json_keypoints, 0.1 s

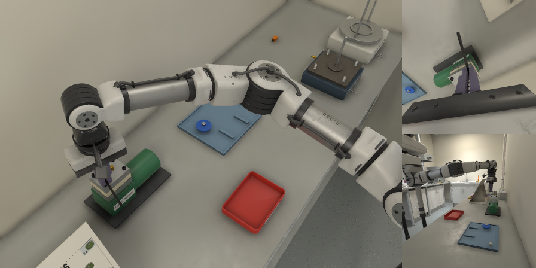R 810 252 170, 0 0 -100, 35 94 -1, 4. Base. Camera 379 533 866, 36 -55 -75, -82 -57 3
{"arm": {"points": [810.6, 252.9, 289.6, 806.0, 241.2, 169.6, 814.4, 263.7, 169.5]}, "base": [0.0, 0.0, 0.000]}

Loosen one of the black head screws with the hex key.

{"arm": {"points": [811.5, 247.5, 288.6, 812.2, 236.7, 168.6, 808.5, 256.3, 168.5]}, "base": [0.1, 0.0, 0.000]}
